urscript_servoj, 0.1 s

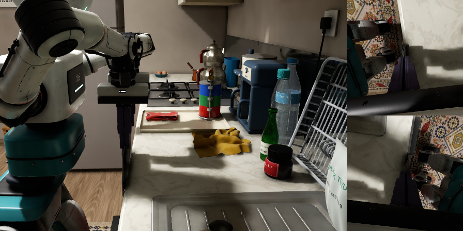R joints 138 41 -115 130 -56 77 166, 299 -150 118, -1 0 -100, -100 -1 1, 2. L joints 107 21 -82 119 111 -94 10, 298 38 118, -2 0 -100, 100 0 -2, 2. Torso joints 335. Base. Camera 389 -973 446, 5 96 -29, 100 -5 0
servoj([2.4112, 0.7222, -2.0032, 2.2734, -0.9748, 1.3397, 2.9021]) # right
rq_move(250) # right
servoj([1.8597, 0.3692, -1.4302, 2.0744, 1.9414, -1.6486, 0.1700]) # left
rq_move(250) # left
set_torso([0.335])
set_base([0.000, 0.000, 0.0000])

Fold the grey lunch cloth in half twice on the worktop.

servoj([2.3798, 0.7095, -2.0157, 2.2249, -0.9915, 1.3418, 2.8687]) # right
rq_move(251) # right
servoj([1.8405, 0.3750, -1.4411, 2.0362, 1.9209, -1.6542, 0.1247]) # left
rq_move(252) # left
set_base([0.000, 0.000, -0.0004])
